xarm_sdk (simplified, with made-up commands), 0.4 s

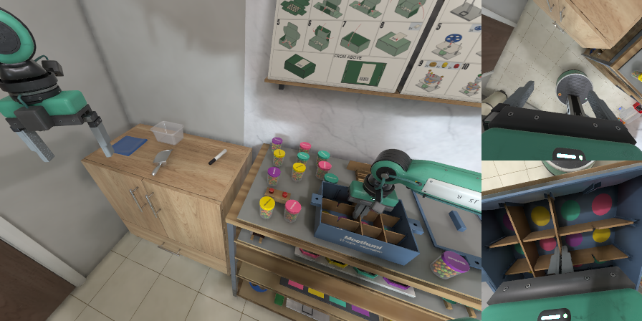R 445 -435 49, 0 0 -100, 47 88 0, 2. L 501 284 333, 0 0 -100, 0 -100 0, 110. Base. Camera 139 -12 574, 76 -10 -64, -14 -99 0
right.set_servo_cartesian([444.6, -435.1, 49.3, -180.0, 0.0, 151.8])
right.set_gripper_position(16)
left.set_servo_cartesian([500.9, 283.6, 333.0, 180.0, 0.2, 0.0])
left.set_gripper_position(850)
base.move(0.0, 0.0, 0.0)

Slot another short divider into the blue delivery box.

right.set_servo_cartesian([444.6, -435.2, 49.3, -180.0, 0.0, 151.8])
right.set_gripper_position(187)
left.set_servo_cartesian([500.6, 283.8, 333.3, 180.0, 0.1, 0.0])
